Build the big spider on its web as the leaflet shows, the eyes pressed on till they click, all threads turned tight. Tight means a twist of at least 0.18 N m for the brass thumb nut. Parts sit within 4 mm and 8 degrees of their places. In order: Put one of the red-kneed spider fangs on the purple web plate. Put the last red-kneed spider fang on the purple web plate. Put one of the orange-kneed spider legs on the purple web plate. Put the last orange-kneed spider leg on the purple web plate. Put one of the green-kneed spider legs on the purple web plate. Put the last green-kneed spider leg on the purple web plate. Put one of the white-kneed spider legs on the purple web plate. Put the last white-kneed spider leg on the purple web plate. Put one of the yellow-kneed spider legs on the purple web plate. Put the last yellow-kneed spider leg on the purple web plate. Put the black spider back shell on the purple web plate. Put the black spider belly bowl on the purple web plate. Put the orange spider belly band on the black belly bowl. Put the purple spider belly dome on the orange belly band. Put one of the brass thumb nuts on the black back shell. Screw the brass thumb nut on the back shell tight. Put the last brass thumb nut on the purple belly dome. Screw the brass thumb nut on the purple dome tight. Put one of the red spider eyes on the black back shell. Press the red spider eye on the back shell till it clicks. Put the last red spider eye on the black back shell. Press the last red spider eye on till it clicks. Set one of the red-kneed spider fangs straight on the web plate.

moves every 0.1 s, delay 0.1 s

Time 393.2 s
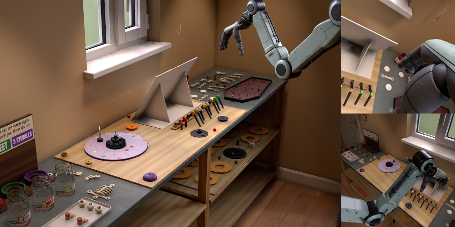C522 R576657858500600500435500576115t519487648i527625649m505626650r484626645e633660788

hold
B500500502
B500500507
B500500514
B500500521
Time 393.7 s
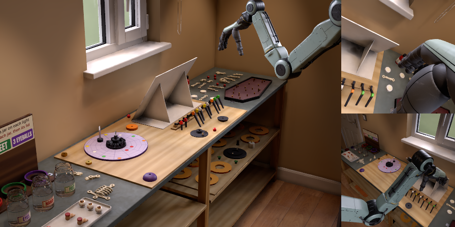C522 R573657856500600500433500574115t519487648i527625649m505626650r484626645e631660787

R499500499 B500500528
B500500534
R499500499 B500500540
B500500545
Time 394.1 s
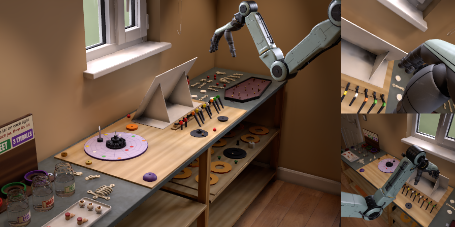C522 R559657844500600500426500567115t519487648i527625649m505626650r484626645e624660781

B500500550
B500500555
B500500559
B500500562
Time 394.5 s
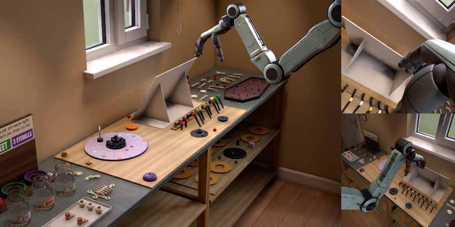C522 R540657821500600500416500554115t519487648i527625649m505626650r484626645e614660770

R500500499 B500500564
B500500565
B500500567
R500499500 B500500568
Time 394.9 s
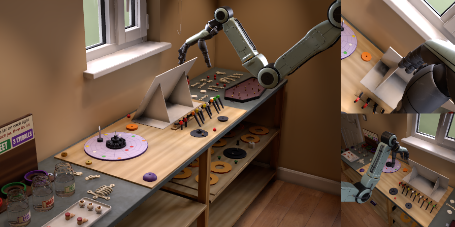C522 R521657790500600500407500536115t519487648i527625649m505626650r484626645e604660755

B500500568
B500500566
B500500564
B500500562
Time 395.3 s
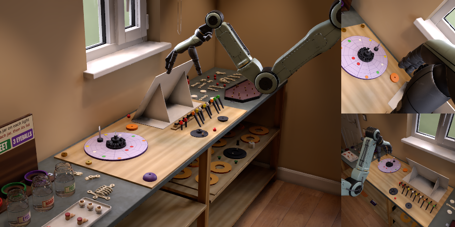C522 R509657755500600500401500517115t519487648i527625649m505626650r484626645e598660738

B500500560
B500500556
B500500551
B500500546
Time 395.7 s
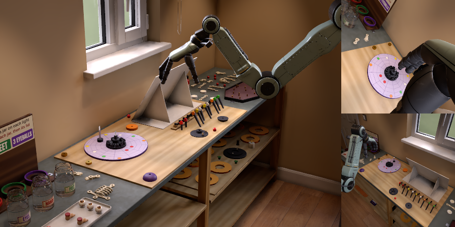C522 R505657725500600500400500499115t519487648i527625649m505626650r484626645e595660723

R500500501 B500500541
B500500535
R500500501 B500500529
B500500523
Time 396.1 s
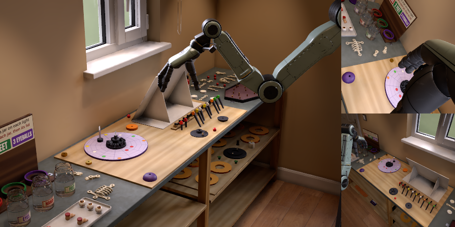C522 R505657705500600500401500488115t519487648i527625649m505626650r484626645e595660713

B500500516
R500500502 B500500509
B501500503
B507500500
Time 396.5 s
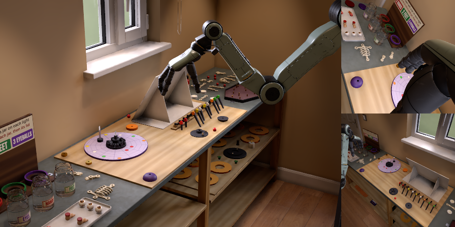C522 R506657699500600500401500485115t519487648i527625649m505626650r484626645e595660710

B517500499
R498501499 B527500499
B536500499
B544500500
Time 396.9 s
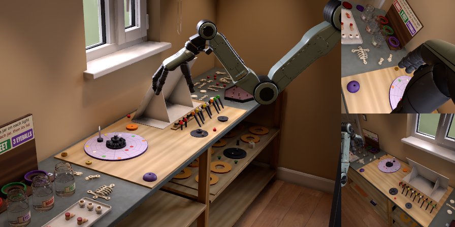C522 R495656698500600500401499485115t519487648i527625649m505626650r484626645e584660709

B550500500
B555500500
B558500499
B559500499
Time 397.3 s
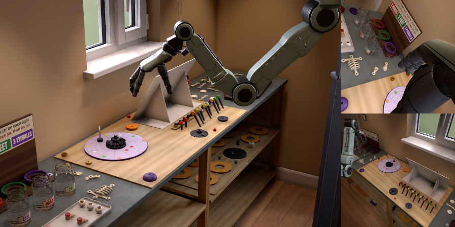C522 R471656695500600500401500485115t519487648i527625649m505626650r484626645e561660705

B558500500
B556500500
B553500500
B547500500
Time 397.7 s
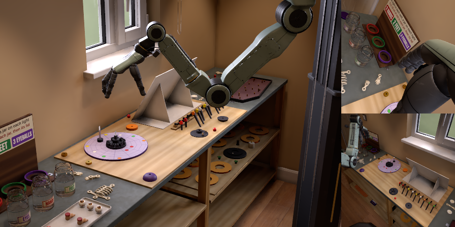C522 R444657691500600500401500485115t519487648i527625649m505626650r484626645e536660702

B540500500
B532500500
B523500500
B513500500
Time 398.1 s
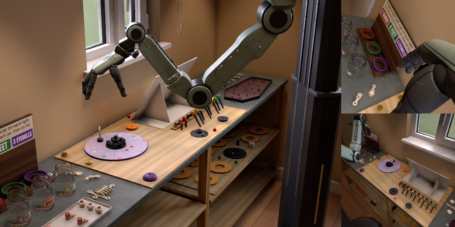C522 R431657689500600500401500485115t519487648i527625649m505626650r484626645e522660700

B504500497
B500500488
B499500474
R500500502 B500500461
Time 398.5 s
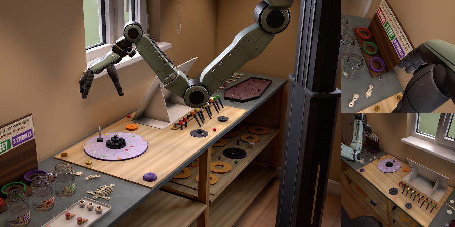C522 R431656695500600500401500489115t519487648i527625649m505626650r484626645e520660703

B500500452
R499501502 B500500448
B500500449
B500500455
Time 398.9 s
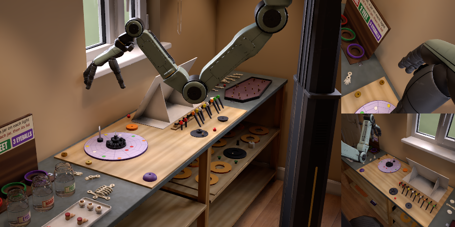C522 R431657723500600500400500504115t519487648i527625649m505626650r484626645e521660717

B500500465
B500500480
R499500498
hold
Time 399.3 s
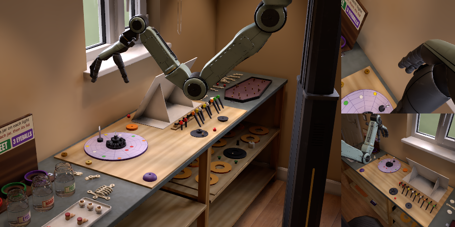C522 R433657735500600500401500511115t519487648i527625649m505626650r484626645e522660723

R500499498
hold
hold
hold
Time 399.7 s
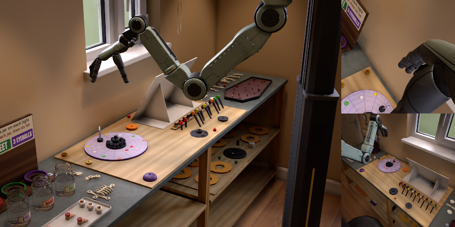C522 R433657735500600500401500511115t519487648i527625649m505626650r484626645e522660722

Ri499500500m500496500
Ri497500500m500472496r500482501
Ri494500500m501440475r500449490
Ri494500499m502439453r502427457
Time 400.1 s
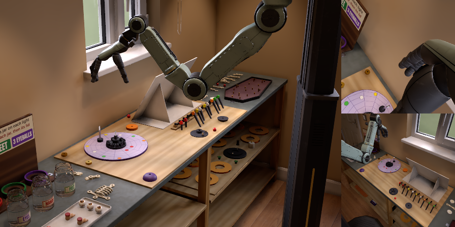C522 R433657735500600500401500511103t519487648i524625649m505593644r484603645e522660722

Rm502461450r503445438
Rm502485470r503476448
Rm501496489r501497475
Rm500498493r500500492
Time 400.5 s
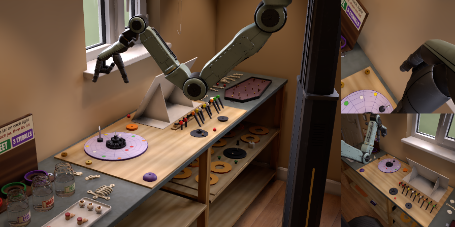C522 R433656735500600500401500511080t520487647i520620650m508553595r487548581e522660722

Rt500501500i499500500
R504503503t500504501i499497500m500500496
R509507507t500507501i500494500
R514511512500501500500t500509501i500491500
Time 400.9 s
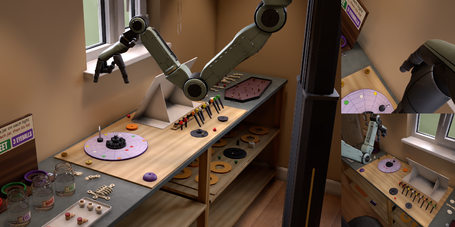C522 R435658736500600500401500511074t520491648i520616650m508553590r486548580e524662723

R518514516499502500500t500511500i500491499
R522517519499504500500t500511500i500490500
R524519521498507500500t500511500i500490500
R527521524497511500500t500511500i500490500
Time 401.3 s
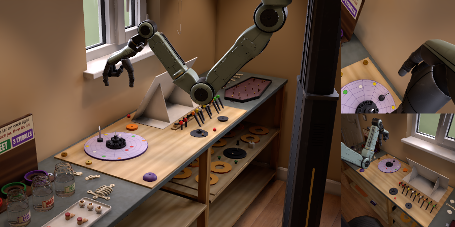C522 R445666745499600497402500520052t520506649i520602650m508553590r486548580e533668725

R530523526497514501500t500511500i500489500
R531525527496517501500t500511500i500489500
R531524527495519501500t500510500i500489500
R531524526495520502500t499510500i500489500
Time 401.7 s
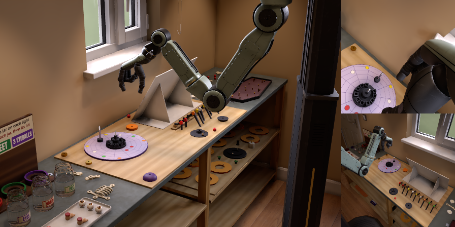C522 R459677757495599491411500545032t520519649i520588650m508553589r486548580e548676725

R530524526496521502500t500510500i501489500
R531525526496522502500t500510500i501490500
R531524526496522503500t500510500i500494500
R530523525497522504500t500501499i500497499
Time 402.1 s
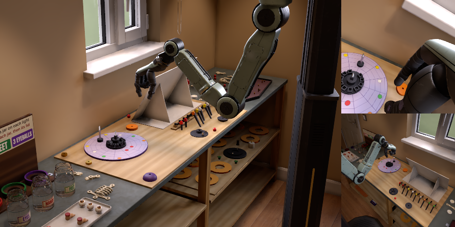C522 R471686767488598487427500569016t520530649i521578650m508553589r486548580e562682722

R528523524497523504500t501513497i502485496m500500498r500501498
R528523522497523504500t500501500i500499500m500500501r500500501
R527522521498522504500t500502501m500500501r500500501
R526521521498522505500i499505502m500500501
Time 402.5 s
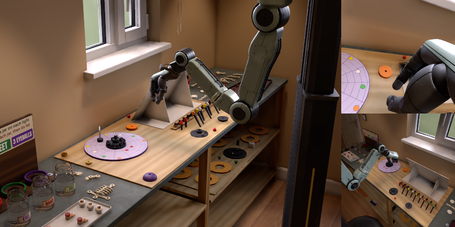C522 R483696777477597488455500589009t520535648i521573650m508553590r486548580e575685716

R526521521498523505500t501513497i502488497m500500498r500500498
R526521519499523505500t500502500i500501500m500499500r501500500
R524521519500522505500r500500501
R523521518500522505500m500500501r500500501
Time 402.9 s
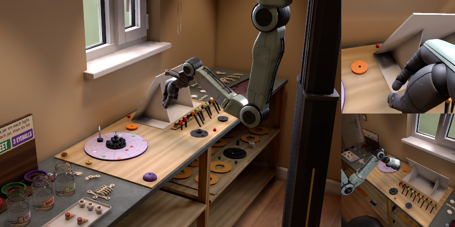C522 R494705786466594496488500599005t520539648i521573649m508552590r487548580e584687710

R523520517500523505500
R522519517501523506500
R521519516502522505500
R519518513502521505500
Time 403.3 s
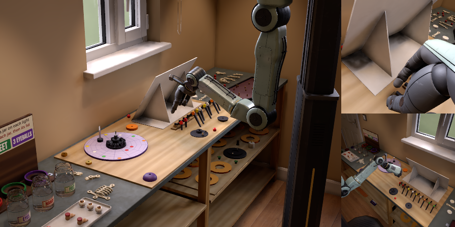C522 R504713794458590509522500598008t520537649i521575650m508553590r487548580e589687706

R515517511502519504500
R512514509502517503500
R510512508502514503500
R508510506501510502500
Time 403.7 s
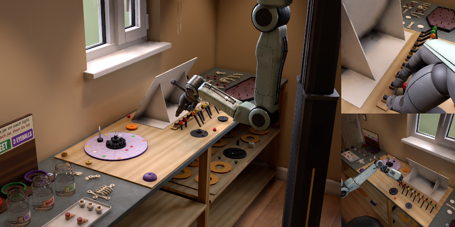C522 R510720799457587523546500589008t519537649i521575650m508553590r487548580e591687705

R505508504501507501500
R502505502501504501500
hold
hold
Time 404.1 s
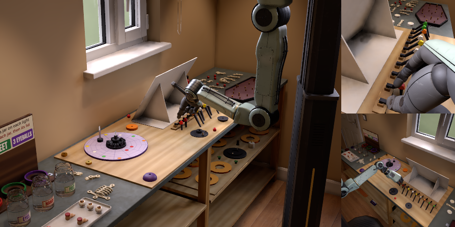C522 R511722800457586526552500585008t519537649i521575650m508553590r487548580e591687705

hold
R500506499499501500500
R501513499
R501516499
R501516499
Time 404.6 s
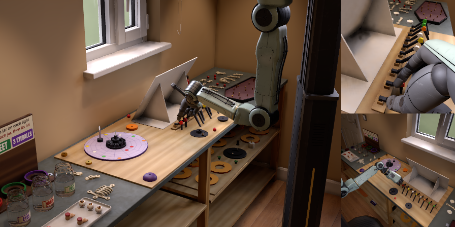C522 R511726800457587526553500585008t519537649i521575650m508553590r487548580e591687705

R500513500
R500510500t500502500i500499500
R500505500t500506500i500496500
R500503500
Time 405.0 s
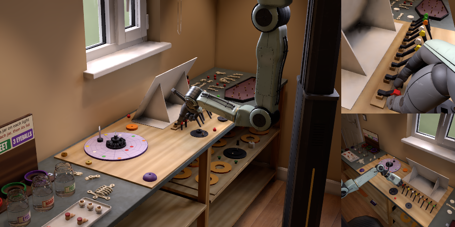C522 R511731800457587526553501585007t520537649i521575650m508553590r487548580e591687705

Rt500505500i500496500
Rt500504500i501496500
Rt500504500i501496500
Rt500504500i501496500
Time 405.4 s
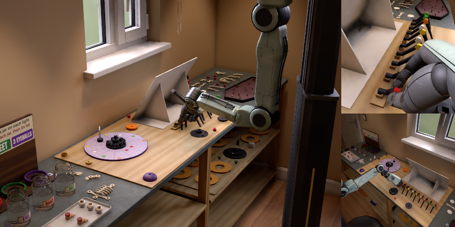C522 R511732800457587526553501585000t520544649i522570650m508553590r487548580e591687705

Rt500501500i500499500
R500499500t500504498i500496498m500500498r500500499
R500496500t501508497i501492497m500499496r500500496
R500491500t501510497i501491497
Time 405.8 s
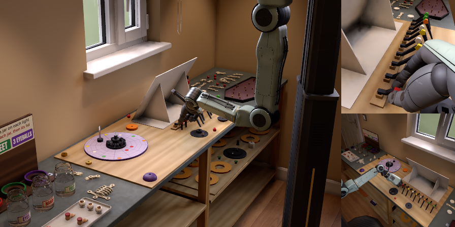C522 R511731800457587526553500585000t520545649i522568650m508553589r487548579e591687705

R500488500t501509497m500500496r500500496
R498486498t501509497m500500496r500500497
R491484491500501499500m500500496r500500497
R482481484501502499500i502491497m500500496r500500497
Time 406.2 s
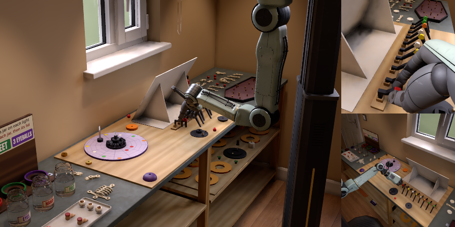C522 R511726799458587526553500585000t520546648i522568650m508552584r487548574e590687706

R471482475501503498500m500500496r500501497
R464486467501505496500
R458489461501506495500i501491497m500500496r500501497
R454492457500506495500
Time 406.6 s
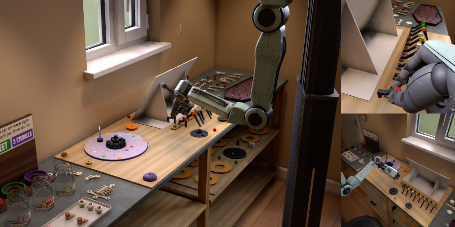C522 R495718785464588531559495580000t520546648i522568650m508552579r487549571e580686710

R452494456500506495500
R452495456500506495500m500502499r500501498
R453497456500505495500
R454498458500505495500
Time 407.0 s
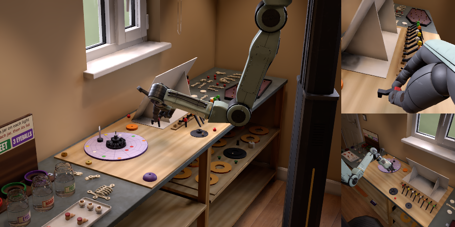C522 R477716768473590535565490575000t520546648i522568650m508553576r487550568e557682710

R458499461500505495500
R463500466500505495500
R466501469500505496500
R470501473500504497500
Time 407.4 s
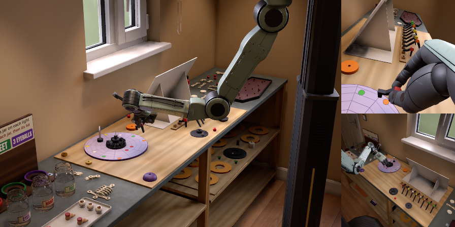C522 R460716752483591538570484569000t520546648i522568650m508554576r487551567e534671706

R475502477499503497500
R478503480499503497500
R481504483499502498500
R485506486499502499500
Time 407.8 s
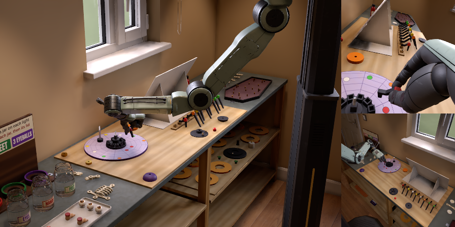C522 R449717742489591540573480565000t520546648i522568650m508554576r487551567e519659701

R491504492499501499500
R497501497
hold
hold
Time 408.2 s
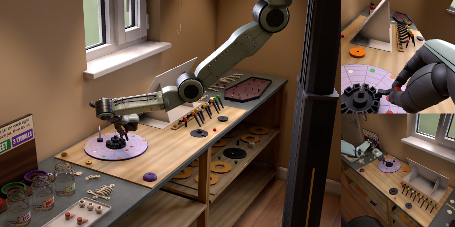C522 R446719740491592539574480564000t520546648i522568650m508554576r487551567e515654700

hold
hold
R499506499501502500500
R499512499501504500500
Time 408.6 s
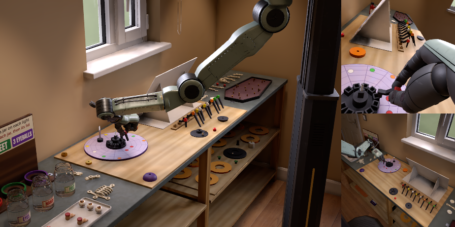C522 R446719740491592539574480564000t520546648i522568650m508554576r487551567e513653700

R499511499
R500509500
R501507500
R500505500
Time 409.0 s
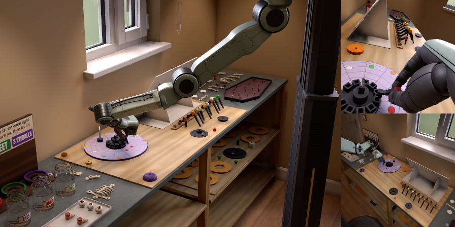C522 R446724739493591540576479561000t520546648i522568650m508554576r487551567e509648700

R499504500
R499503499
R498502499
R498501499
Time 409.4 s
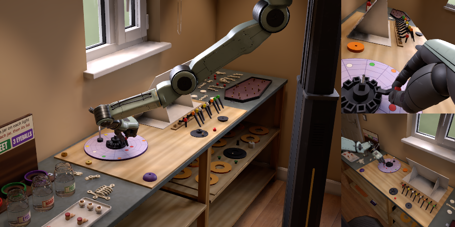C522 R446726739492591540576479562000t520546648i522568650m508554576r487551567e507645700

R498500499
R498500499
R498499500e488482499
R499500501e489482500
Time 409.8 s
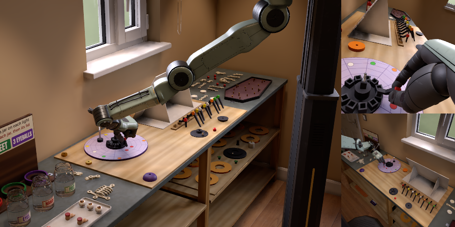C522 R445726739492591540576479562000t520546648i522568650m508554576r487551567e503639699

R499500502e493487501
R499501502500500501500e496494501
R498502501500500502500e507511501
R498503500500500503500e519529502
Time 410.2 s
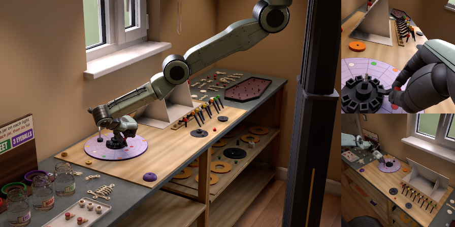C522 R444726740491591540576480562000t520546648i522568650m508554576r487551567e502637700

R501503500500500504500e526537502
R504503501500500504500
R504503501500500504500t502508498r500501500
R503503501500500505500
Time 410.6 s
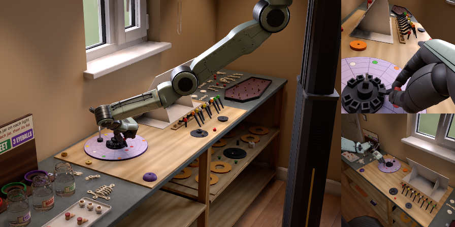C522 R445727740486591540578485561000t519546648i522568650m508554576r487551567e512651700

R502502501500500505500
R504504501500500506500
R506506501500499510500
R507508500500499512500
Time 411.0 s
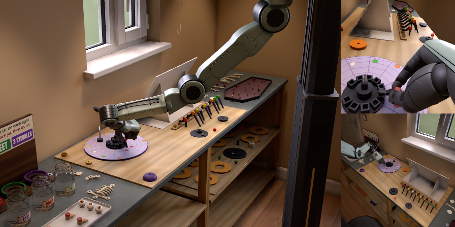C522 R446728740478589540579492561000t519546648i522568650m508554576r487552567e521661701

R506507500500499508500
R502505500
hold
hold
